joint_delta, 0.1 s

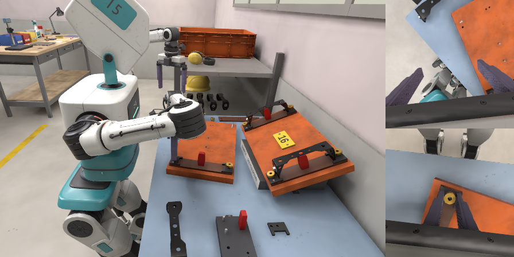R joints 108 12 -98 117 -75 78 -76, 297 6 919, 0 0 -100, 3 100 0, 27. L joints 11 119 24 122 134 -101 100, 270 330 1110, 0 0 -100, 87 -50 0, 128. Torso joints 314. Base. Camera 328 -824 1497, 5 88 -47, 100 -3 4

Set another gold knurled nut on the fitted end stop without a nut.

R524494475499513471768473 L500498499501499500500500 B500500500
